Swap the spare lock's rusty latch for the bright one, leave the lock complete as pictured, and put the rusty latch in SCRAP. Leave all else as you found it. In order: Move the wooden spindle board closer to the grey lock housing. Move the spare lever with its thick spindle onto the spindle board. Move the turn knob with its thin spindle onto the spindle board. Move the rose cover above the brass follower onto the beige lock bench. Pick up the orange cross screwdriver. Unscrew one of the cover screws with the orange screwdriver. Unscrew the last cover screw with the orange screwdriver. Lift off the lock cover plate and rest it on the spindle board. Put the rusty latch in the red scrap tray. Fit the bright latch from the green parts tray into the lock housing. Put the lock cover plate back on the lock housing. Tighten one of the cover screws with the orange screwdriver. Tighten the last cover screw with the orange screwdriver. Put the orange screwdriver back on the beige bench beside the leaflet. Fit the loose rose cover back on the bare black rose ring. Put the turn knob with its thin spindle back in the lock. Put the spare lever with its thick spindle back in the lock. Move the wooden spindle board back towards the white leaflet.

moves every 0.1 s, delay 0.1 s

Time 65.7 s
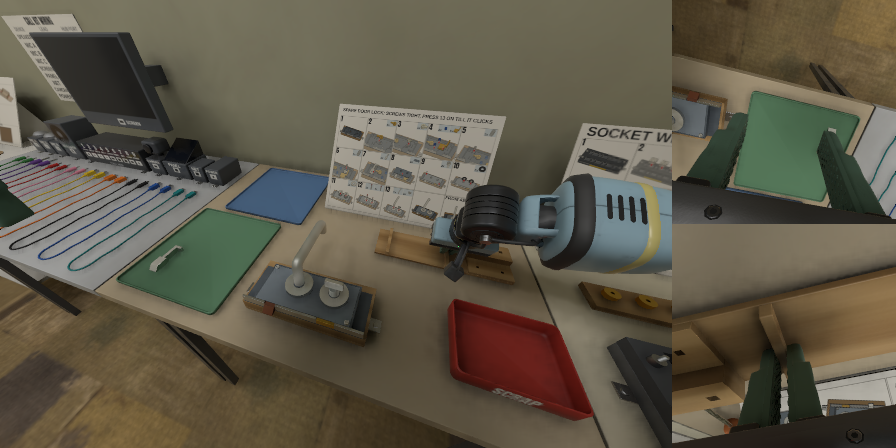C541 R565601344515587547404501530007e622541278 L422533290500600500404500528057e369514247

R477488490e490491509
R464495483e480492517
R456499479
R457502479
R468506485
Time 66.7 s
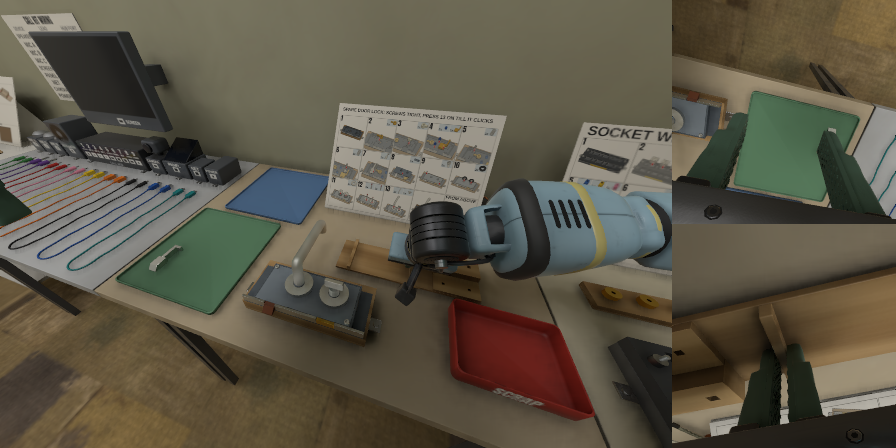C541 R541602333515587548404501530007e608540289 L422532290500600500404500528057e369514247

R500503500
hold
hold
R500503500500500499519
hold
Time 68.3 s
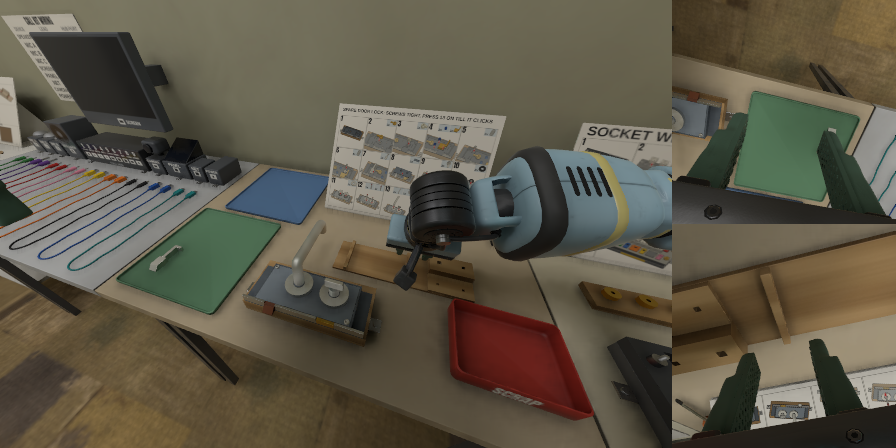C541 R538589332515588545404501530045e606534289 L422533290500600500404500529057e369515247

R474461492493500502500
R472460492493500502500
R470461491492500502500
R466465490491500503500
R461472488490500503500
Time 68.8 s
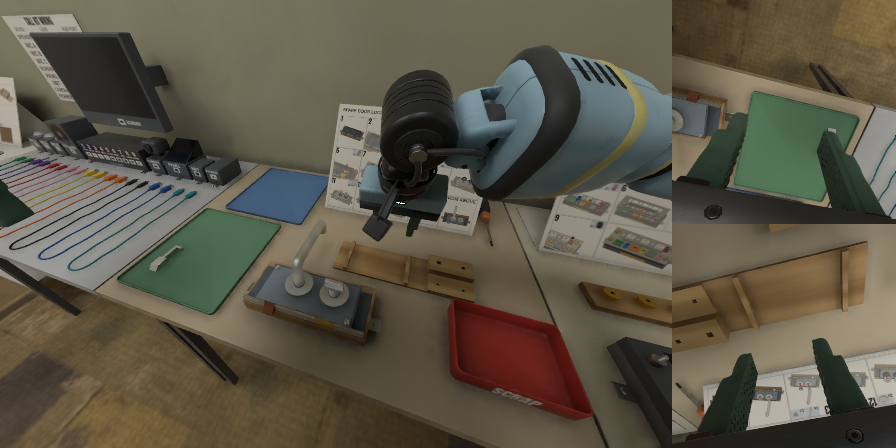C541 R523568327511594533404501530045e594523293 L422533290500600500404500528057e369515247

R456485487489500504500e463490508
R453498486488500504500
R452508486488500504500
R453514486488500504500
R456517486489500504500
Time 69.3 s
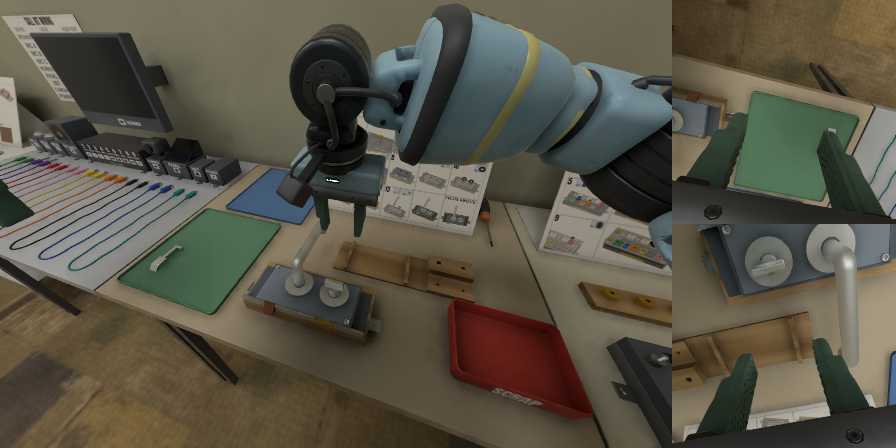C541 R498565320505599511404501530045e574520297 L422533290500600500404500528057e369515247

R459517487490500504500
R469513491492500503500
R480509494495500502500
R491505497
hold
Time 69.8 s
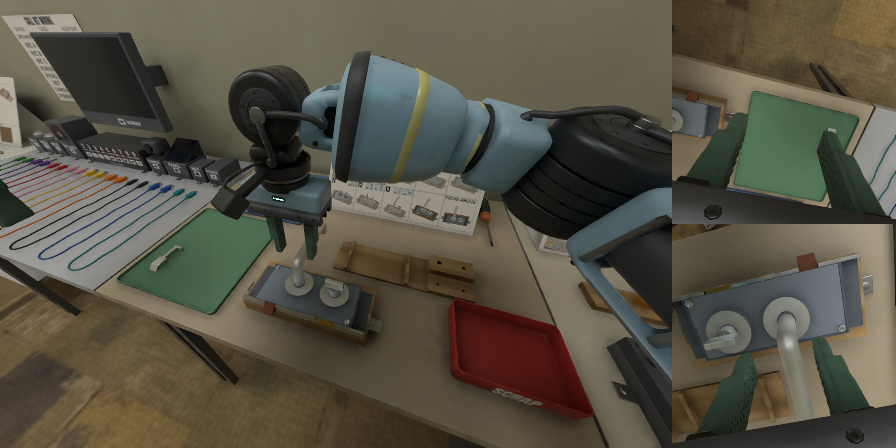C541 R482572314500600497404501529045e558527299 L422533290500600500404500528057e369515247

hold
hold
R500505500
R500512500
R500520500
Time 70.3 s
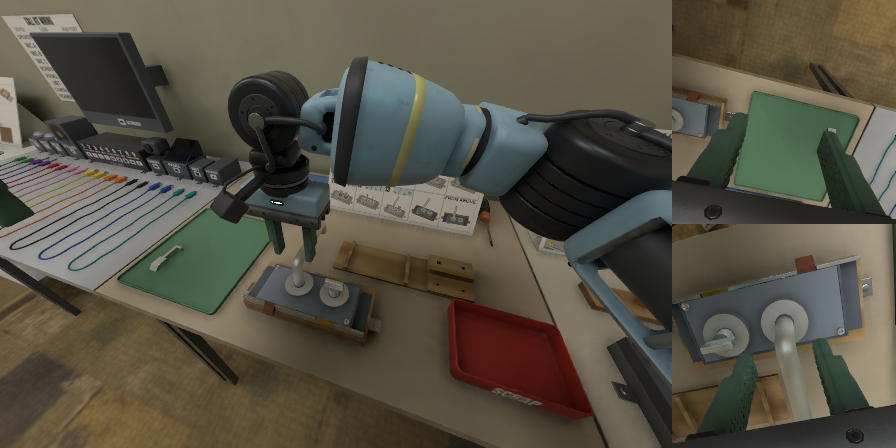C541 R482573314500600497404501530045e557528299 L422533290500600500404500528057e369515247

R500525500
R500525500500500501500
R500523500
R500517500
R500512499
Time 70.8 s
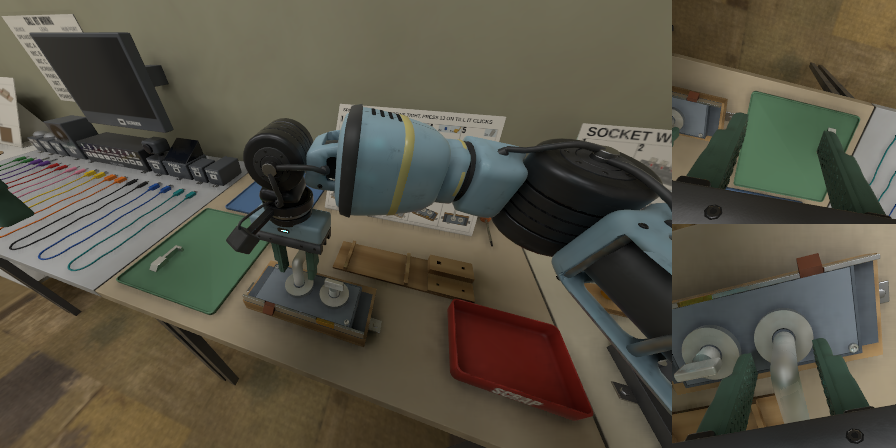C541 R482586314499600497404500529045e558534301 L422533290500600500404500528057e369515247

R500507499
R500503500
hold
R500500500500500500460
R500500500500499500460
R500500500500500500460
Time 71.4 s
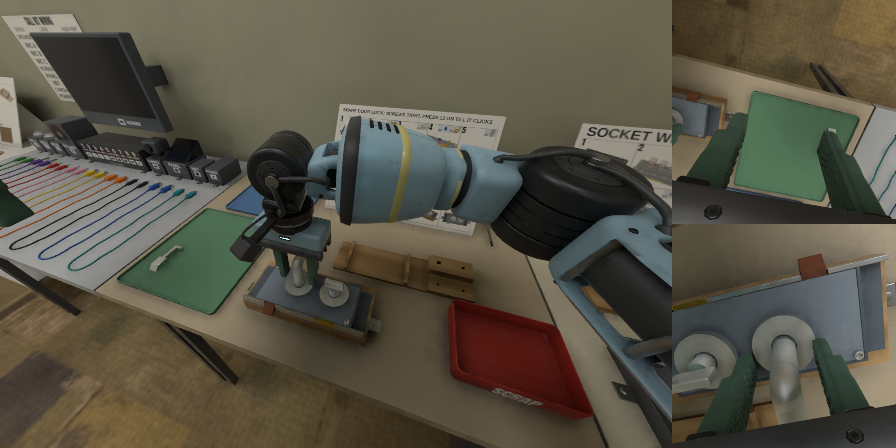C541 R482588314499600497404500529045e559536301 L422533290500600500404500528057e369515247

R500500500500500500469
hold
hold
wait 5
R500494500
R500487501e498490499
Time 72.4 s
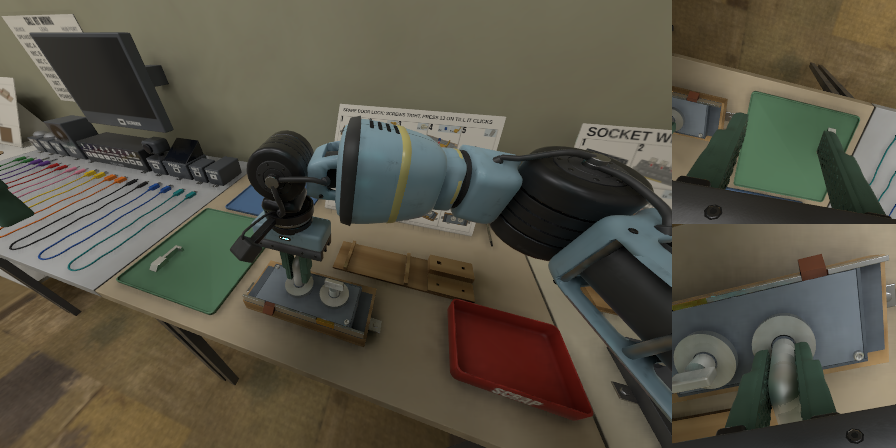C541 R482588314499600497404500529018e559536301 L422533290500600500404500528057e369515247

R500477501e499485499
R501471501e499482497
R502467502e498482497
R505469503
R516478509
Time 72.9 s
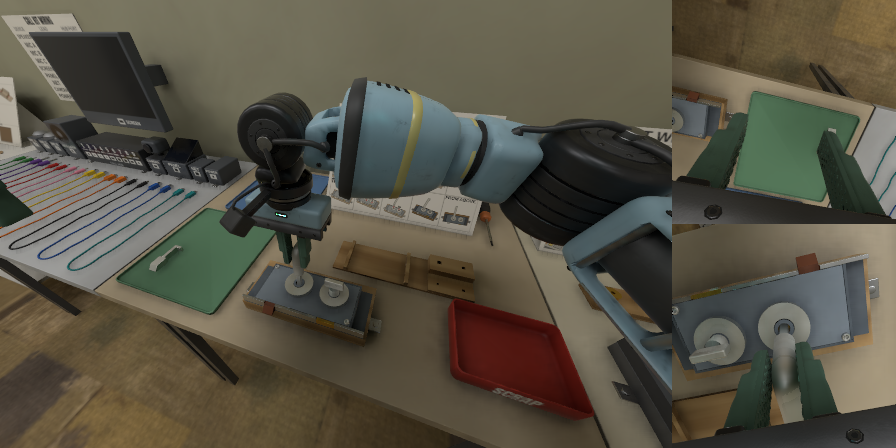C541 R482576314499600497404500529020e558529300 L422533290500600500404500528057e369515247

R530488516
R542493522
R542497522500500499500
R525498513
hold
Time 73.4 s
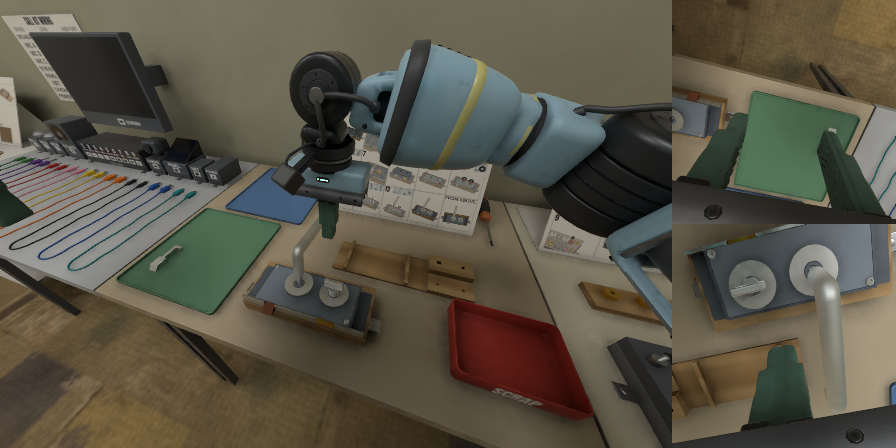C541 R498568323499600497404500529000e570527299 L422533290500600500404500528057e369515247

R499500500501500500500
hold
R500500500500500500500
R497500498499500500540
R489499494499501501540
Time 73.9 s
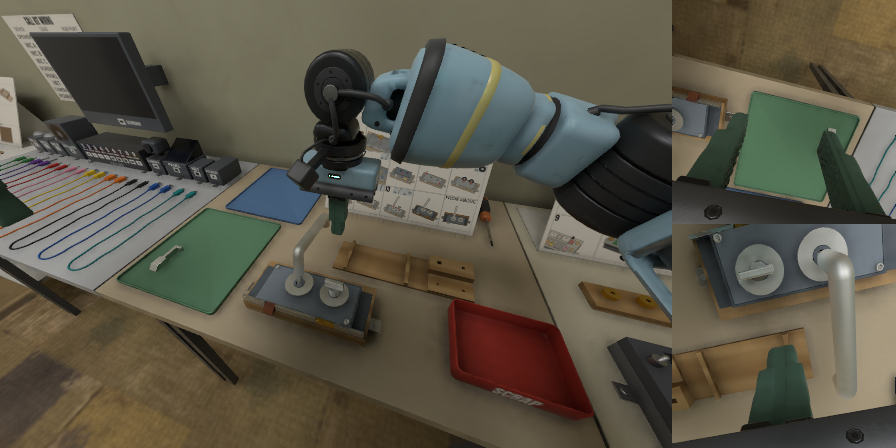C541 R499568324499600498404500529000e572527299 L422533290500600500404500528057e369515247

R479498490498502502540
R469496485497502502529
R467496484496502502500
R473497487497502502500
R483499492498501502500
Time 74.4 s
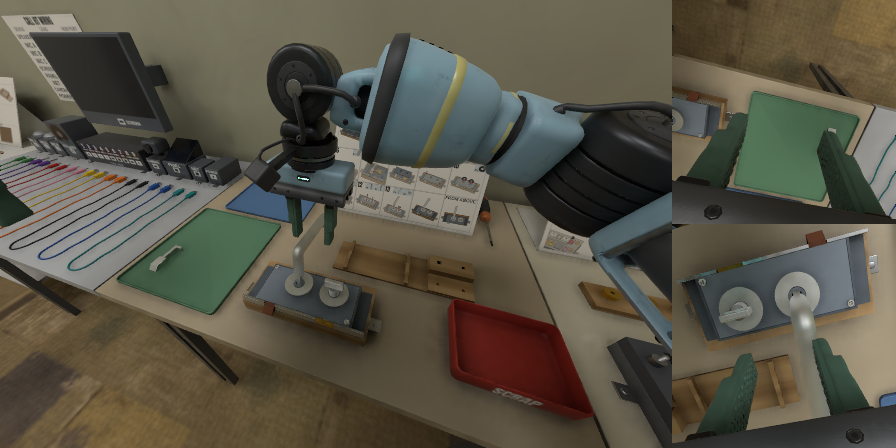C541 R487567318497600493405499532045e563527299 L422533290500600500404500528057e370515247

R493499496
hold
hold
hold
R499509500
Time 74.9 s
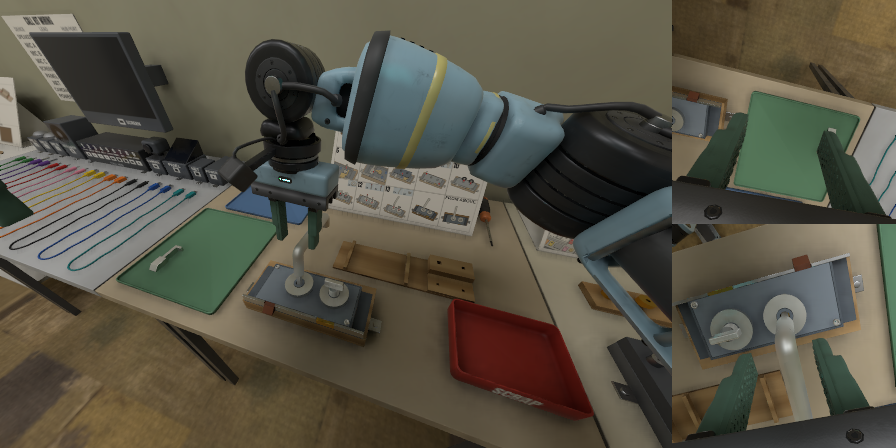C541 R483566316495600492406498533045e560527299 L422533290500600500404500528057e369515247

R498518499
R498526498
R499529498499501500500
R499525498
R499518498
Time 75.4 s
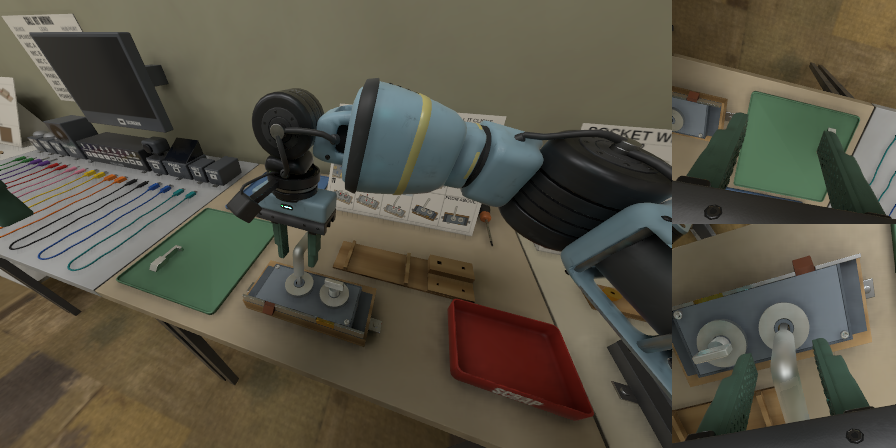C541 R482578315495599491406498533045e560532300 L422533290500600500404500528057e369515247

R499510499
hold
R500501500
R500500500500500500460
R500500500500500500460
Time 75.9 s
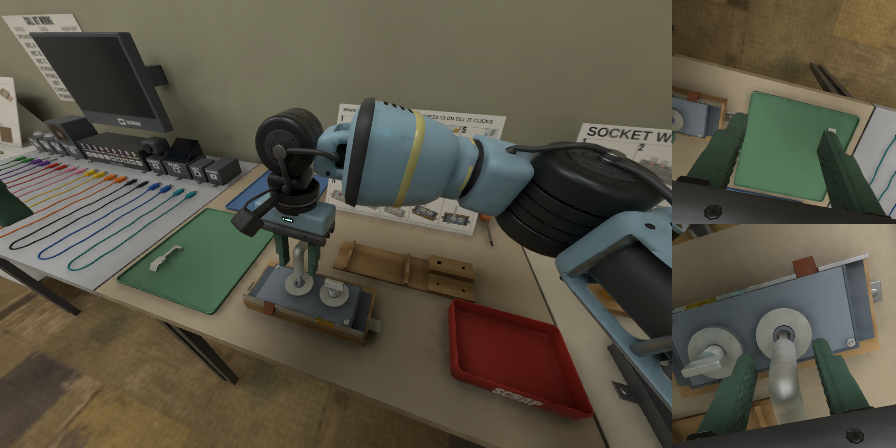C541 R482582314495599491406498533044e560535301 L422533290500600500404500528057e369515247

R500500500500500500463
hold
hold
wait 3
R500495499503499498500
R499489498505498497500
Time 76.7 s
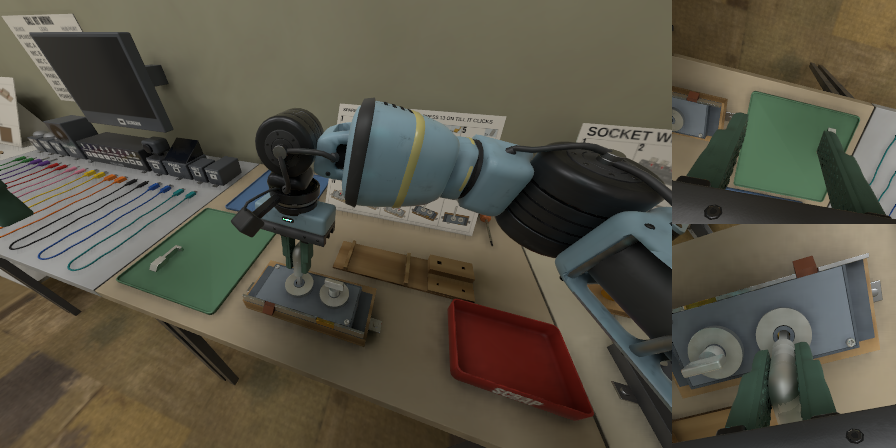C541 R482582314495599491406498533018e560535301 L422533290500600500404500528057e369515247

R499479500504497497500
R502473502503498498500
R512475507502499499500
R524482513501499499500e518489498
R536490519e527494499
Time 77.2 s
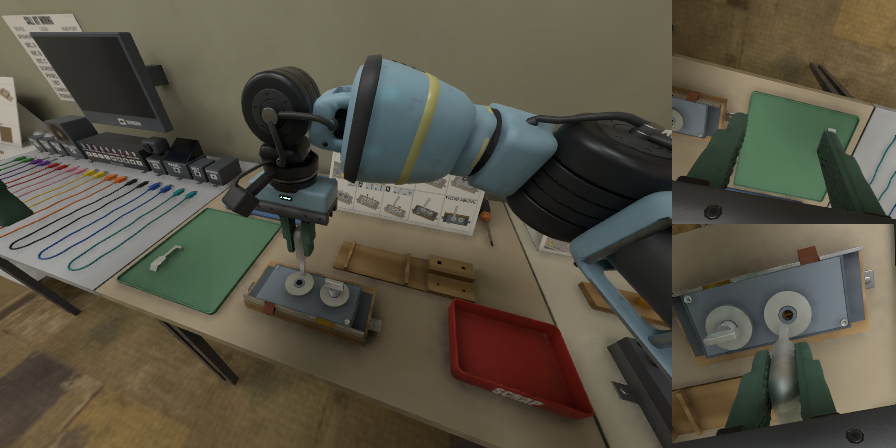C541 R485571316499600497405500530018e560528300 L422533290500600500404500528057e370515247

R545494524501500499500e535498498
R549496524e537500497
R549496523e537502495
R550496521501500500500e537500493
R551498518
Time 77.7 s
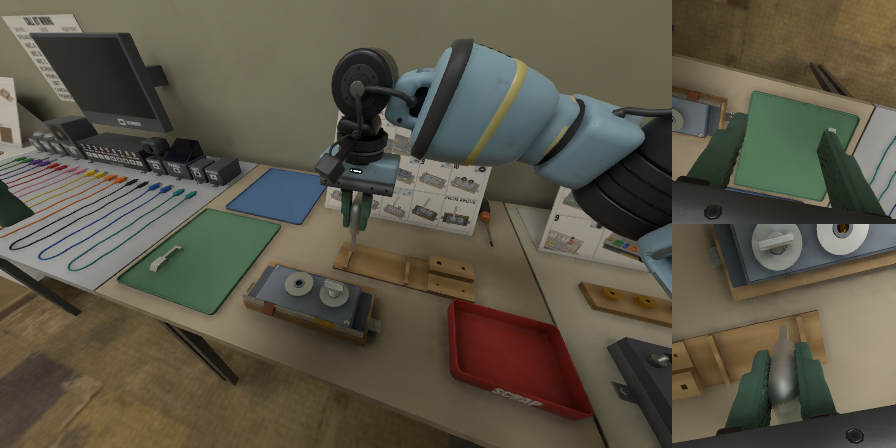C541 R510568329499600498404500530018e578527298 L422533290500600500404500528057e369515247

R552499514501500499500
R553503509501500499500
R554507504
R553509501501500500500
R551511498
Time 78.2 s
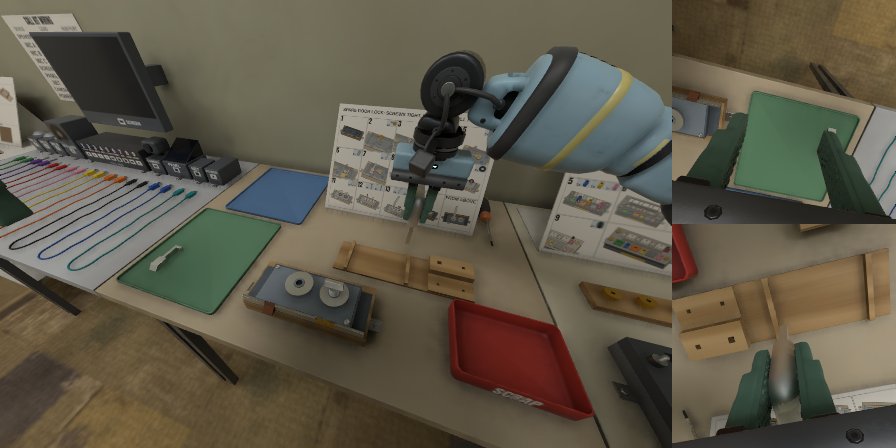C541 R539570334500600499404500530018e599530292 L422533290500600500404500528057e369515247

R548513496501500499500e536507478
R536510495
R523506496
R511503498
hold
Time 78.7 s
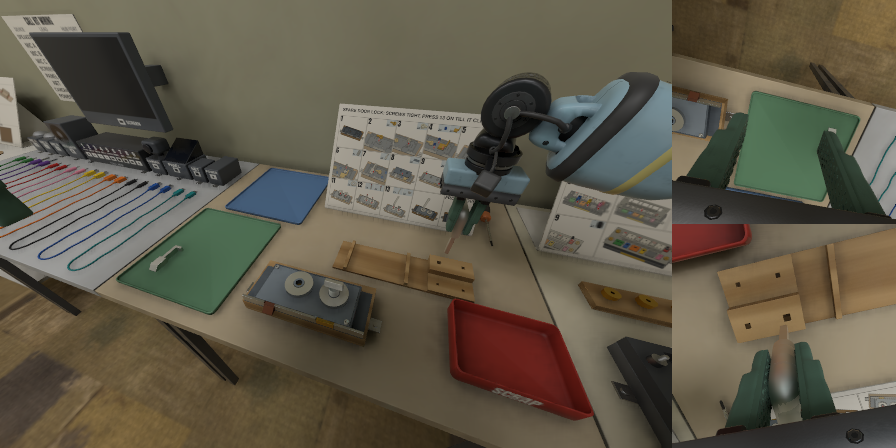C541 R558575333500600500404500529018e615534283 L422533290500600500404500528057e369515247

hold
hold
R497504501501500500500
R495510501
R495514501
R496514501500500499500
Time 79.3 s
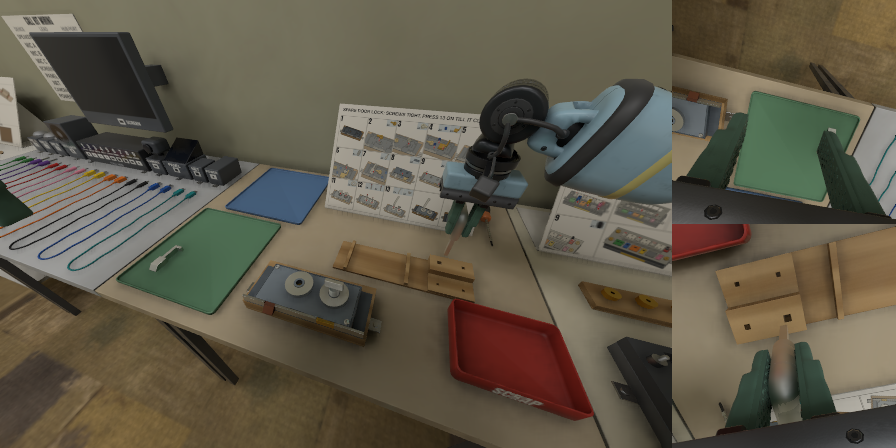C541 R557577333500600500404500529018e616535283 L422533290500600500404500528057e369515247

R498512500
R499511500
R500509500
R500507500
R500505500501500500500
